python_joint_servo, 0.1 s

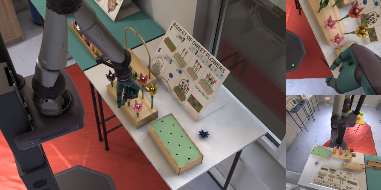R joints 4 18 2 135 -8 22 -33, 311 -28 1077, -40 -41 -82, 68 47 -56, 7, tips 15 31 124, 15 62 125, 6 44 74, -10 40 66, -22 39 59. Torso joints 876. Base. Camera 10 -904 2284, 26 57 -78, 91 -41 0
arm.servo_j([0.077, 0.310, 0.043, 2.363, -0.132, 0.383, -0.585])
arm.gripper.move(0.007)
arm.move_thumb(0.015, 0.031, 0.124)
arm.move_index(0.015, 0.062, 0.125)
arm.move_middle(0.006, 0.044, 0.074)
arm.move_ring(-0.010, 0.040, 0.066)
arm.move_little(-0.022, 0.039, 0.059)
torso.move(0.876)
base.move(0.000, 0.000, 0.000)

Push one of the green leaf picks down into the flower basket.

arm.servo_j([-0.012, 0.292, 0.037, 2.409, 0.022, 0.206, -0.329])
arm.move_thumb(0.015, 0.030, 0.124)
arm.move_index(0.015, 0.063, 0.125)
arm.move_middle(0.006, 0.043, 0.075)
arm.move_little(-0.021, 0.039, 0.059)
